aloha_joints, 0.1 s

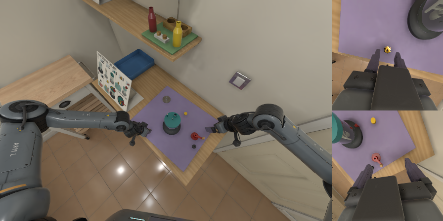R joints 55 59 -61 118 -78 -22 105, 455 -246 1065, 26 17 -95, 56 -83 0, 94. L joints 80 44 -120 114 -39 -32 119, 416 168 935, 30 -16 -94, -48 -88 0, 42. Torso joints 651. Base. Camera 221 8 1683, 43 6 -90, 13 -99 0
[1.396, 0.775, -2.101, 1.998, -0.683, -0.559, 2.070, 0.45, 0.968, 1.030, -1.073, 2.053, -1.364, -0.379, 1.838, 1.00, 0.651, 0.000, 0.000, 0.000]

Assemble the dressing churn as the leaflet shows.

[1.338, 0.724, -2.077, 1.937, -0.693, -0.611, 2.191, 0.45, 0.968, 1.030, -1.073, 2.053, -1.364, -0.378, 1.838, 1.00, 0.651, 0.000, 0.000, 0.000]
